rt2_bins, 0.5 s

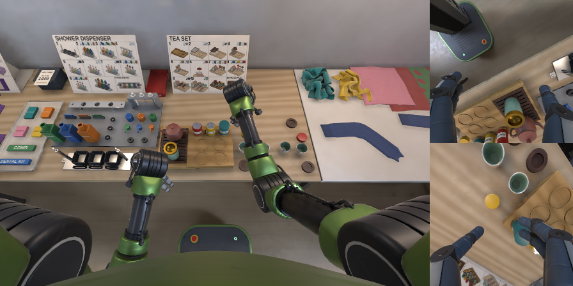R 620 -121 953, 0 0 -100, -75 67 0, 59, tips 0 -39 146, 12 37 146, -12 37 146. L 341 232 967, 0 0 -100, 57 82 0, 126, tips 0 75 145, 12 -74 146, -12 -74 146. Base. Head 0 62. Camera 97 1 1694, 47 0 -88, 0 -100 0

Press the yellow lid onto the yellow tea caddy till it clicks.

0 128 109 66 127 128 100 136 128 128 128 128 128 128 128 128 128 128 128 128 128 128 128 0 128 128 128 128 128 128 128 128 128 128 128 128 128 128
